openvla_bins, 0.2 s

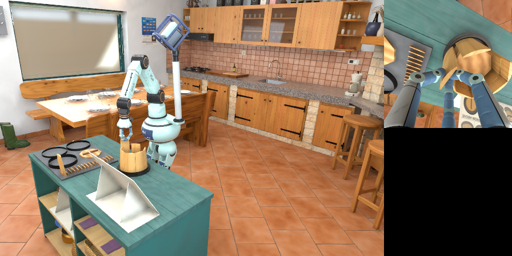R -462 75 1835, -6 95 32, 65 28 -71, 5, tips 0 -14 147, 6 6 144, -6 6 144. Base. Camera 897, 3 -94 -34

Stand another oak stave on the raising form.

132 127 130 132 123 125 0 128 128 128 128 128 128 128 128 128 128 128 128
